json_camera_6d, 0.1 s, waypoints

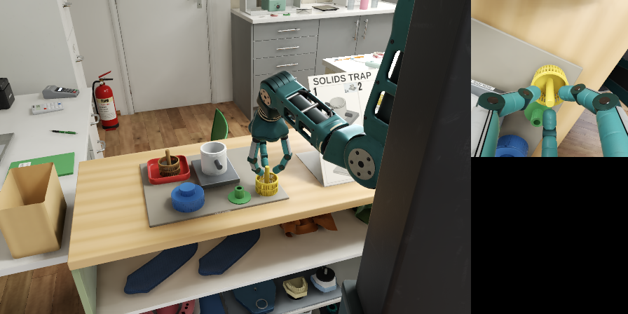R 81 25 953, 2 86 50, 19 49 -85, 28, tips 0 -22 153, 19 11 153, -20 11 153. Camera 1442, -2 -87 -50
{"arm": {"position": [0.081, 0.025, 0.953], "rotation": [0.981, -0.111, 0.157, 0.191, 0.490, -0.850], "gripper": 0.028, "thumb": [0.000, -0.022, 0.153], "index": [0.019, 0.011, 0.153], "middle": [-0.020, 0.011, 0.153]}}

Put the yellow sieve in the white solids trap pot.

{"arm": {"position": [0.082, 0.025, 0.954], "rotation": [0.982, -0.105, 0.157, 0.188, 0.493, -0.849], "gripper": 0.015, "thumb": [0.000, -0.015, 0.153], "index": [0.014, 0.008, 0.153], "middle": [-0.015, 0.008, 0.153]}}
